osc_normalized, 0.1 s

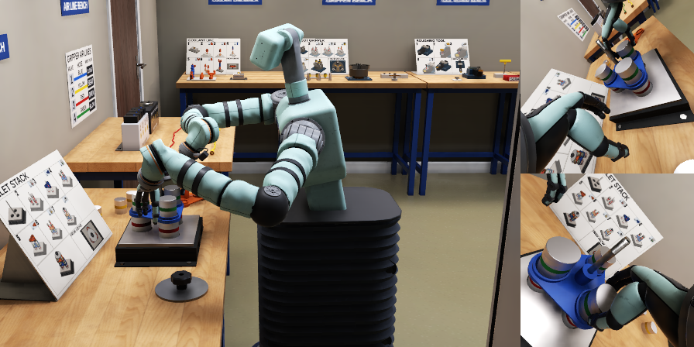R 449 102 149, 0 0 -100, 100 6 0, 44, tips 13 9 104, 18 66 105, 3 65 105. L 479 334 161, 0 0 -100, -55 84 0, 58, tips 12 -4 105, 18 -74 105, 3 -74 105. Base. Camera 225 1801 707, -2 -96 -28, -100 2 0

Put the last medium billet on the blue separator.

[0.000, 0.000, 0.000, 0.000, 0.000, 0.000, -0.24, 0.000, -0.012, 0.000, 0.000, 0.016, 0.000, 0.000, 0.019, 0.000, 0.000, 0.000, 0.000, 0.000, 0.000, 0.000, -0.44, 0.000, 0.000, 0.000, 0.000, 0.000, 0.000, 0.000, 0.000, 0.000, 0.000, 0.000, 0.000]
